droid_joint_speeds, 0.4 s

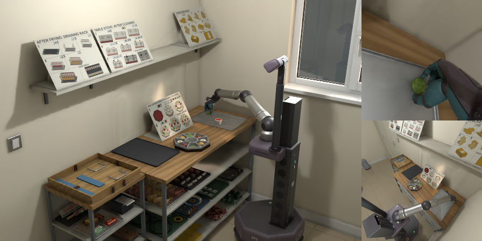R joints 30 70 16 32 -12 42 -4, 777 -317 19, 0 0 -100, 94 -33 0, 27, tips 15 18 125, 15 77 125, 7 44 74, -10 40 66, -21 39 59. Torso joints 608. Base. Camera -1119 2803 1406, 53 -76 -37, -82 -57 0

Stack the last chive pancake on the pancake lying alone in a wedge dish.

[0.00, 0.00, 0.00, 0.00, 0.00, 0.00, 0.00, 0.90, 0.000, 0.005, 0.000, 0.000, -0.006, 0.000, 0.000, 0.000, 0.000, 0.000, 0.000, 0.000, 0.000, 0.000, 0.000, 0.000, 0.000, 0.000, 0.000]
